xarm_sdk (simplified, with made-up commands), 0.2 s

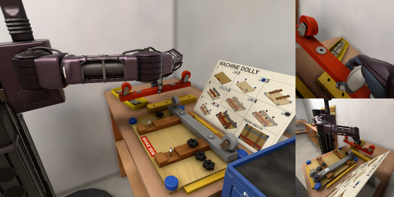R 544 -28 115, -12 2 -99, 0 100 2, 36, tips 13 17 104, 17 67 105, 3 65 105, -11 63 102, -23 62 92. Base. Camera 115 -725 435, 43 81 -41, 87 -50 -7
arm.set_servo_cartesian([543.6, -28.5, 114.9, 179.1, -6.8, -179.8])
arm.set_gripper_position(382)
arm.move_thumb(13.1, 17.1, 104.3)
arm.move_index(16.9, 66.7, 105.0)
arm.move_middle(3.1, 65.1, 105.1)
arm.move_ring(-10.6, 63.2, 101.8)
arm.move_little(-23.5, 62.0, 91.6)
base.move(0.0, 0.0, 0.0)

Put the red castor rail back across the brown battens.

arm.set_servo_cartesian([538.5, -39.2, 143.4, 179.0, -6.8, -184.8])
arm.set_gripper_position(229)
arm.move_thumb(15.9, 58.2, 85.3)
arm.move_index(17.5, 42.3, 99.0)
arm.move_middle(3.3, 50.9, 101.2)
arm.move_ring(-10.2, 57.1, 100.5)
arm.move_little(-23.5, 61.7, 91.6)
base.move(-0.1, 0.1, 0.0)
